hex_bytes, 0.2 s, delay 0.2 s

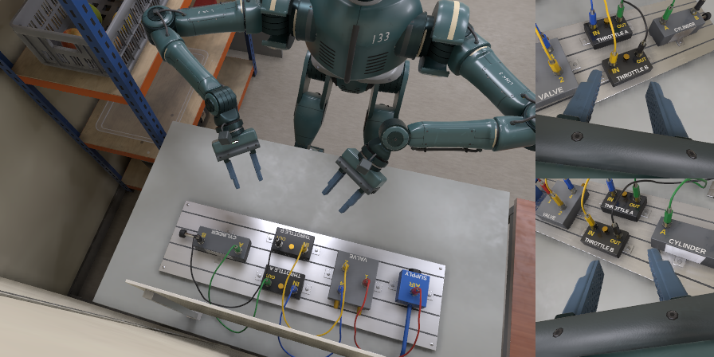R -127 934 430, 25 65 -72, -95 1 -32, 50. L 91 932 369, -60 64 -47, -62 -1 79, 50. Base. Camera 1893, -7 91 42, 100 8 0

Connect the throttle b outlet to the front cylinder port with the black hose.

8008008008008008008AB8008008008008008008AB800800800
